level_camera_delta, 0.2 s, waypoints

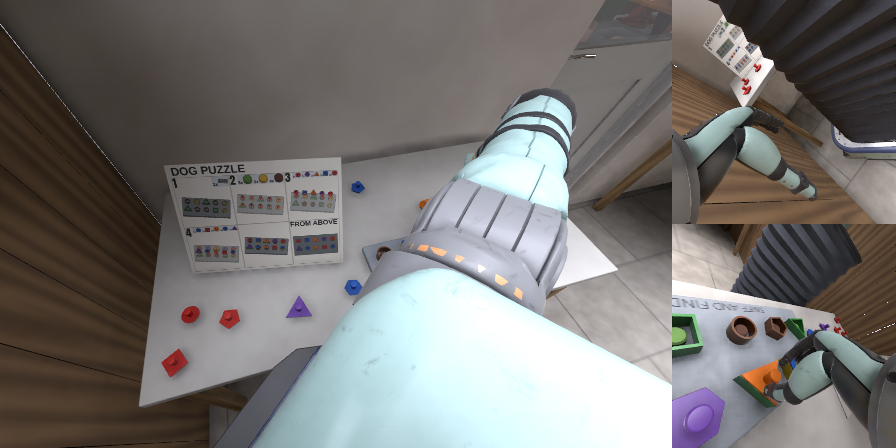R 312 641 452, 0 100 0, -70 0 -72, 19, tips 13 17 104, 13 61 105, 6 38 54. L -241 662 -310, 0 100 0, 5 0 -100, 81, tips 13 10 103, 18 -89 104, 3 -90 105. Base. Head -55 52. Camera 1477, 2 80 60, 100 -2 0

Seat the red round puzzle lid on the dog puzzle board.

R491476498500500500505t500497500i500503500m500499507 L500500500 B500500500
